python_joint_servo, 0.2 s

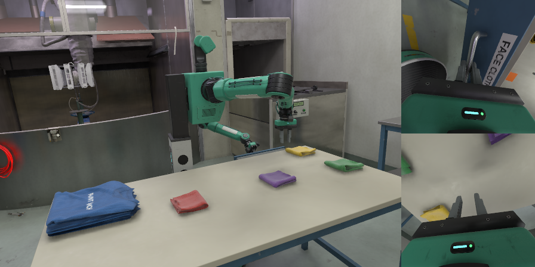R joints 103 67 -123 126 -98 70 -28, 440 -322 950, -1 1 -100, -100 6 1, 30. L joints 14 39 -51 91 94 -41 13, 456 103 700, 11 -81 -57, 8 -56 82, 12. Torso joints 701. Base. Camera -331 -1657 1383, 20 95 -23, 97 -22 -7
right.servo_j([1.793, 1.163, -2.142, 2.194, -1.712, 1.220, -0.485])
right.gripper.move(0.030)
left.servo_j([0.237, 0.675, -0.887, 1.585, 1.641, -0.711, 0.231])
left.gripper.move(0.012)
torso.move(0.701)
base.move(0.000, 0.000, 0.000)

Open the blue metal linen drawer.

right.servo_j([1.792, 1.163, -2.142, 2.195, -1.713, 1.220, -0.484])
left.servo_j([0.215, 0.715, -0.857, 1.592, 1.685, -0.728, 0.184])
left.gripper.move(0.000)
